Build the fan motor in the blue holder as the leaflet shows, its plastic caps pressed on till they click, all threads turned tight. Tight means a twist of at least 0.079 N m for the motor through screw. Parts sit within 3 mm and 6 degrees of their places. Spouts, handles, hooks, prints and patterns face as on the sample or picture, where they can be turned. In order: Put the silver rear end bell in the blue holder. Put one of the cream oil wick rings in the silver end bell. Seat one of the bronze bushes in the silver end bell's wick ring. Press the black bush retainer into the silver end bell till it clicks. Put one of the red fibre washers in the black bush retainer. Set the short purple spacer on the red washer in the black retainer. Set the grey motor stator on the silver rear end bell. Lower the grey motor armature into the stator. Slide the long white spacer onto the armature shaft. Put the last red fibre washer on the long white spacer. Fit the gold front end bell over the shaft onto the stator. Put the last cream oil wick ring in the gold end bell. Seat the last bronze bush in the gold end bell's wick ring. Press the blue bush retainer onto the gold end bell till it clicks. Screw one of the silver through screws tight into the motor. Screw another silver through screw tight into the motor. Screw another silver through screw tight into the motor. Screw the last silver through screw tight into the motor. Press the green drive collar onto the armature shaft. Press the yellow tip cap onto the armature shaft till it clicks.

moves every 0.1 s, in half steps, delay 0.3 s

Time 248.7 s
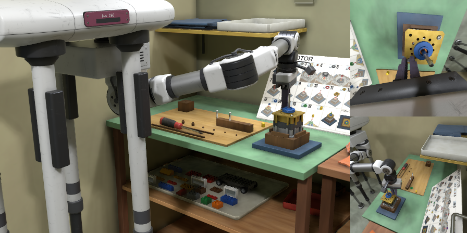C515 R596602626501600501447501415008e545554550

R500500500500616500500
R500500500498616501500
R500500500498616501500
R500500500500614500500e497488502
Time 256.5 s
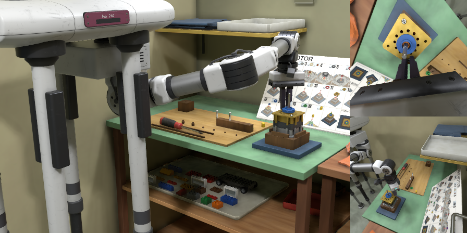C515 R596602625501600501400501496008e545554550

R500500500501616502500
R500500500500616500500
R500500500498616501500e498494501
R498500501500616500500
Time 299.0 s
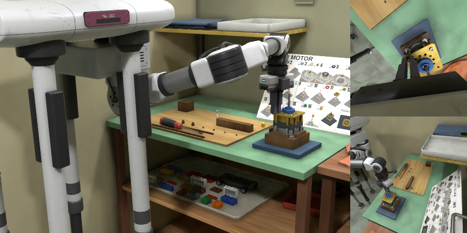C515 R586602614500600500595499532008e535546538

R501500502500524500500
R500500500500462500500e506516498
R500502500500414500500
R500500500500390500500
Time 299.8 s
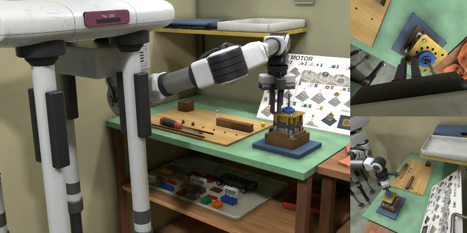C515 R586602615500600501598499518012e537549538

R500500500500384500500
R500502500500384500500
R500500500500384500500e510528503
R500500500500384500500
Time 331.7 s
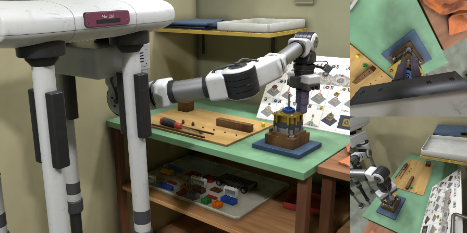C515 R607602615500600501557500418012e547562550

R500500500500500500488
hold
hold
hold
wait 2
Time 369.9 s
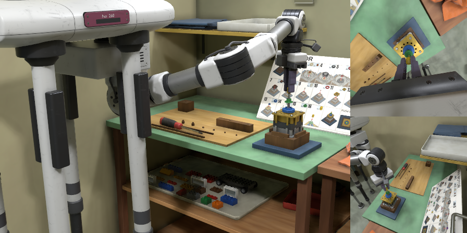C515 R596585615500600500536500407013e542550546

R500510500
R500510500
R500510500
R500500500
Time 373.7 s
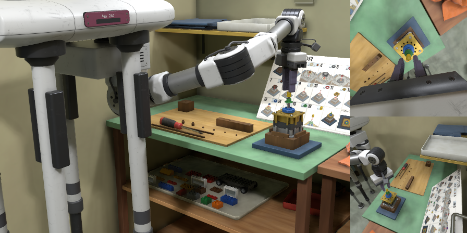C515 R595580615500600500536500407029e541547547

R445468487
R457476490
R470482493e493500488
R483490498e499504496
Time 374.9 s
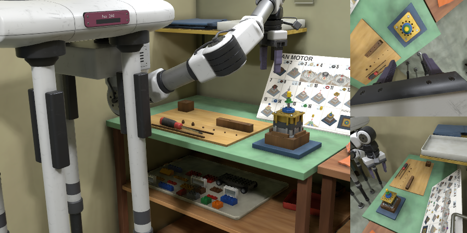C515 R579566611500600500536500407070e535542540

hold
hold
hold
hold
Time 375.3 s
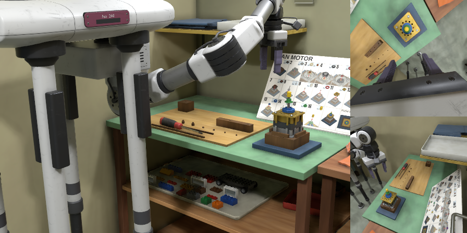C515 R579566611500600500536500407070e535542540

hold
hold
hold
hold
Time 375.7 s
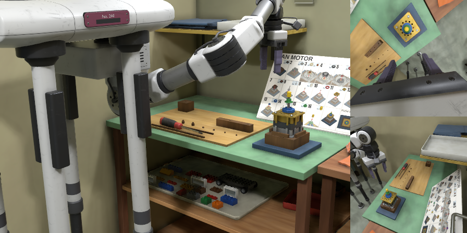C515 R579566611500600500536500407070e535542540

done
